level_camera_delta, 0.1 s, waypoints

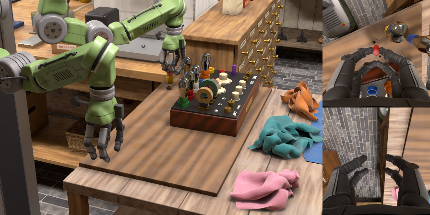R -143 653 1125, 0 100 0, 37 0 93, 40, tips 18 -28 146, 18 28 146, -18 28 146, -18 -28 146. L 46 724 1866, 0 100 0, 70 0 71, 8, tips 19 12 145, 18 -13 145, -18 -4 145, -18 5 145. Base. Camera 821, 0 43 90, 100 0 0

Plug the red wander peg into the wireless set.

R500500501500500500501t500500500i500500500m500500500r500500500 L525468516500458500492t500464475i500549460m500547455r500454456 B500499500
